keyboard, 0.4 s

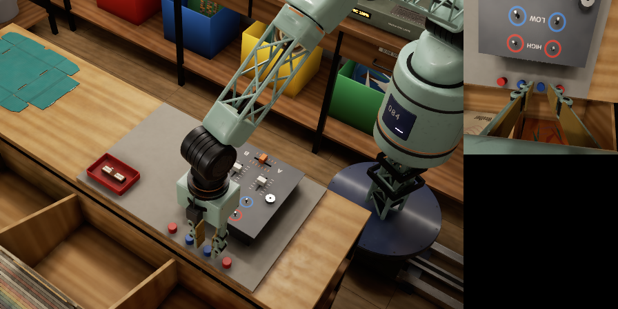R -19 1098 672, 0 100 0, 82 0 -57, 40. Base. Camera 1154, 3 75 66, 100 -4 0

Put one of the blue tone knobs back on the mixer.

> f13
